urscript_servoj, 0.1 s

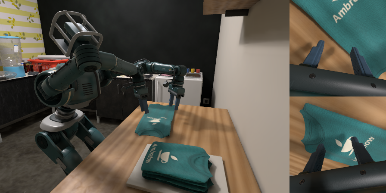R joints 122 16 -113 102 -76 73 44, 452 -36 890, 23 -6 -97, -56 81 -19, 56. L joints 102 10 -104 46 -68 94 -110, 588 99 879, -11 -5 -99, -57 82 2, 56. Torso joints 245. Base. Camera 694 -857 1223, -27 92 -29, 96 28 0
servoj([2.1288, 0.2788, -1.9801, 1.7789, -1.3281, 1.2727, 0.7675]) # right
rq_move(126) # right
servoj([1.7799, 0.1743, -1.8064, 0.8034, -1.1828, 1.6380, -1.9245]) # left
rq_move(126) # left
set_torso([0.245])
set_base([0.000, 0.000, 0.0000])

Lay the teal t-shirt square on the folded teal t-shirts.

servoj([2.1473, 0.2260, -1.9691, 1.8376, -1.3636, 1.2139, 1.0218]) # right
servoj([1.7664, 0.1598, -1.7965, 0.7878, -1.1924, 1.6475, -2.0493]) # left
